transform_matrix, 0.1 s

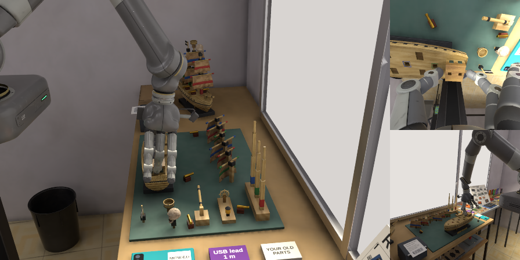R 445 100 128, -17 -9 -98, 18 -98 6, 53, tips 0 -39 176, 30 122 159, 0 37 178, -30 124 157. Base. Camera 598 -830 668, -4 90 -43, 100 3 -3
matrix: 0.970 0.177 -0.165 0.445 0.165 -0.983 -0.086 0.100 -0.178 0.057 -0.982 0.128; gripper: 0.053; thumb: 0.000 -0.039 0.176; index: 0.030 0.122 0.159; middle: 0.000 0.037 0.178; ring: -0.030 0.124 0.157
base: 0.000 0.000 0.000

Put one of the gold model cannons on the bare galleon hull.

matrix: 0.970 0.178 -0.165 0.445 0.166 -0.982 -0.086 0.102 -0.178 0.056 -0.982 0.147; gripper: 0.036; thumb: 0.000 -0.027 0.176; index: 0.030 0.125 0.157; middle: 0.000 0.025 0.178
